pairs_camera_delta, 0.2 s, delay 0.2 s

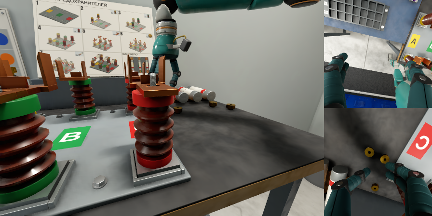R 14 -64 406, 1 95 31, -71 22 -66, 33, tips 0 -25 145, 12 24 146, -12 24 147. L -535 -167 11, 0 96 29, 89 -13 44, 126, tips 0 75 145, 12 -74 147, -12 -74 147. Base. Camera 142, 0 -96 -29

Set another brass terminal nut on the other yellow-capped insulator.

R: position x=-11 y=+35 z=-5 rotation rx=+0.0 ry=-2.7 rz=-0.7 grip=-1 thumb thumb_x=+0 thumb_y=+0 thumb_z=+0 index index_x=+0 index_y=+0 index_z=+0 middle middle_x=+0 middle_y=+0 middle_z=+0 | L: position x=+0 y=+0 z=+0 | base forward=+0 left=+0 turn_left=+0.0
